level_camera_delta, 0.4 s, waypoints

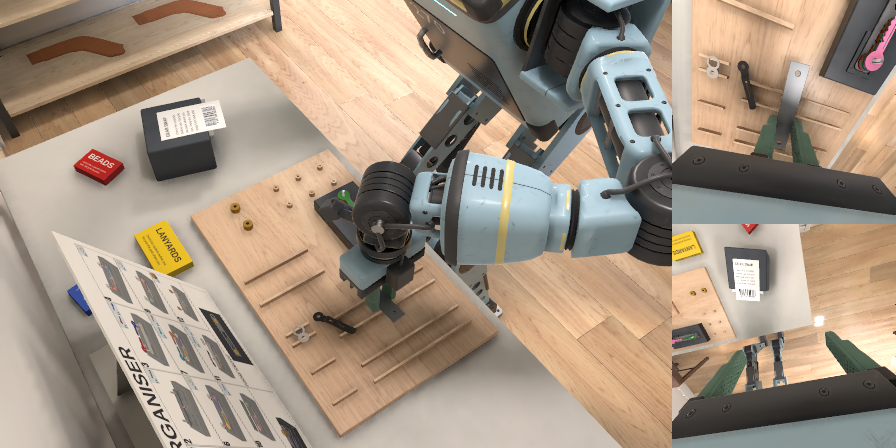R -233 520 1019, 0 100 0, -55 0 84, 110. L 41 794 509, 0 100 0, 78 0 62, 21. Base. Camera 860, -2 78 63, 100 3 0

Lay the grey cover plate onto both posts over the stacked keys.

R500501500 L489482602500507499479 B500500500
